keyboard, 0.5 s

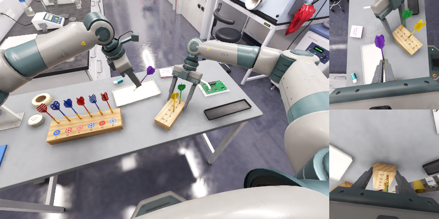R 64 542 464, -28 85 -45, 85 0 -52, 80. L -120 432 481, 27 95 17, 41 4 -91, 6. Camera 572, 0 79 61, 100 0 0

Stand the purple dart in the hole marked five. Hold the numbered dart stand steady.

R> x10 L> d55 f2 s64 i7 e1 l19 x6
